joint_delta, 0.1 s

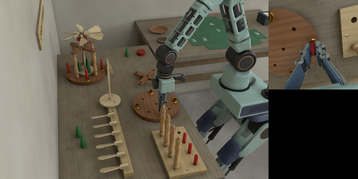R joints 6 17 14 121 -6 42 12, 425 45 67, 0 0 -100, 0 100 0, 13. Torso joints 296. Base. Camera 823 1000 900, -22 -79 -58, -96 27 -1

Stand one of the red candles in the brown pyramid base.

R500500500500500500500515 B500500500
